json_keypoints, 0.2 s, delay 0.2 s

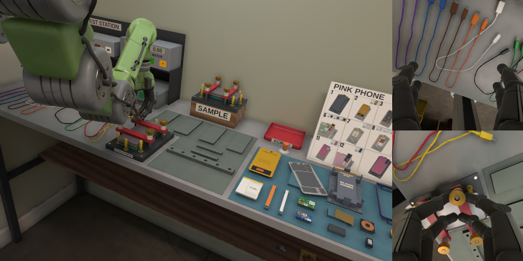R 535 47 83, 0 0 -100, 97 -24 0, 21, tips 19 -18 147, 18 18 146, -18 8 143, -18 -7 143. L 496 480 145, 0 0 -100, 50 -87 0, 126, tips 18 74 147, 18 -74 147, -18 -74 147, -18 74 147. Base. Camera -122 -545 498, 77 43 -46, 54 -84 11
{"right": {"points": [535.3, 46.3, 203.0, 515.6, 51.5, 83.0, 555.1, 41.8, 83.0], "thumb": [18.7, -18.3, 146.8], "index": [18.4, 18.3, 146.2], "middle": [-18.4, 7.8, 143.2], "ring": [-18.4, -7.4, 143.3]}, "left": {"points": [496.4, 480.0, 265.5, 532.5, 416.4, 145.5, 459.9, 543.2, 145.5], "thumb": [18.4, 74.0, 146.6], "index": [18.4, -74.1, 146.5], "middle": [-18.4, -74.1, 146.5], "ring": [-18.4, 74.1, 146.5]}, "base": [0.0, 0.0, 0.000]}

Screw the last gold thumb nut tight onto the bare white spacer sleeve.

{"right": {"points": [537.0, 46.7, 203.0, 515.4, 50.9, 83.1, 558.5, 42.8, 83.0], "thumb": [18.7, -20.7, 146.7], "index": [18.4, 20.6, 146.3], "middle": [-18.4, 14.6, 145.1], "ring": [-18.4, -14.3, 145.2]}, "base": [0.1, 0.0, 0.000]}
